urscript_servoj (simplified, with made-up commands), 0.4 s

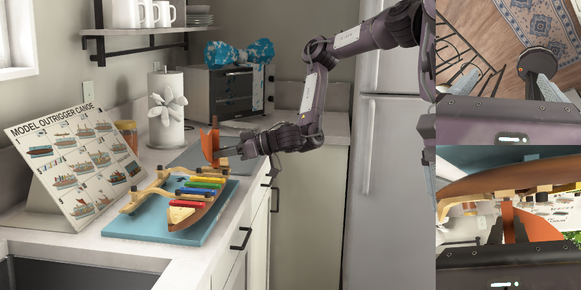R joints 46 68 -107 102 66 -57 69, 515 -449 118, 80 -54 -27, 56 83 1, 19. L joints 132 50 -142 105 -80 23 144, 426 348 233, -18 12 -98, 19 -97 -16, 110. Torso joints 891. Base. Camera 977 816 487, -33 -91 -25, -94 34 0
right: servoj([0.8048, 1.1915, -1.8598, 1.7738, 1.1512, -0.9997, 1.2016])
right: rq_move(212)
left: servoj([2.3040, 0.8678, -2.4773, 1.8287, -1.3943, 0.3974, 2.5198])
left: rq_move(0)
set_torso([0.891])
set_base([0.000, 0.000, 0.0000])

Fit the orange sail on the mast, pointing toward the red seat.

right: servoj([0.7934, 1.1765, -1.8590, 1.7528, 1.1494, -0.9977, 1.2145])
right: rq_move(189)
left: servoj([2.3028, 0.8658, -2.4769, 1.8266, -1.3942, 0.3986, 2.5194])
set_base([0.000, 0.000, 0.0001])
